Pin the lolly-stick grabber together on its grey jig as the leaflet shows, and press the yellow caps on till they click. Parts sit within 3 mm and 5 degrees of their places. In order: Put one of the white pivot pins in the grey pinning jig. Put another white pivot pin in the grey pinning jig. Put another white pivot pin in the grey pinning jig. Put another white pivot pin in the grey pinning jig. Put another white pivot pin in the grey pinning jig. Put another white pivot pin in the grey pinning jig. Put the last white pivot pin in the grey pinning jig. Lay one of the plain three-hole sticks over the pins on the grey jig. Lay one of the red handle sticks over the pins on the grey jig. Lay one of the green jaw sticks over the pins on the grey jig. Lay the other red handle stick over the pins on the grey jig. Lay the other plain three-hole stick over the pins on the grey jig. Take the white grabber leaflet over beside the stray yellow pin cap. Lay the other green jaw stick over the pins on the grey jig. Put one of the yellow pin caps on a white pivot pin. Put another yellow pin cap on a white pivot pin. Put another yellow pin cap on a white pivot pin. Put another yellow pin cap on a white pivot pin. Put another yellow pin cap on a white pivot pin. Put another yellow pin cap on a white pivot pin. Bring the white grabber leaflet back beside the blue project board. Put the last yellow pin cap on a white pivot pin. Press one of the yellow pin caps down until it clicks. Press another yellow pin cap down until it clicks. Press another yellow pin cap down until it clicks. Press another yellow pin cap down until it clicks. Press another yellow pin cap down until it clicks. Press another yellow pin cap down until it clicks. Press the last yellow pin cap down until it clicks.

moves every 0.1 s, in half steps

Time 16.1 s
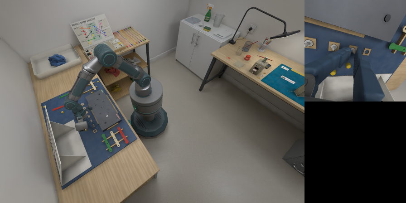C556 R380732346518595476556470423013e430618413

R502514500
R502508502
R502504502
hold
R500500502500500500487
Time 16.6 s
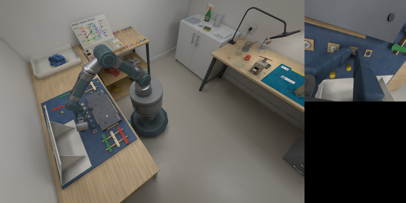C556 R380733346518595476556470423013e430619413

hold
hold
hold
hold
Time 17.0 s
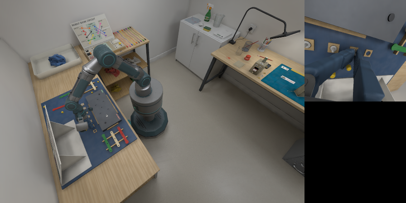C556 R380733346518595476556470423004e430619412

hold
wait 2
R502488502
R505474505
R520458526
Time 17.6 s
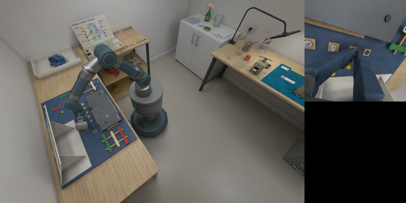C556 R381730347518595476556470423004e431618413

R537454549
R552462571
R560476584
R565486590
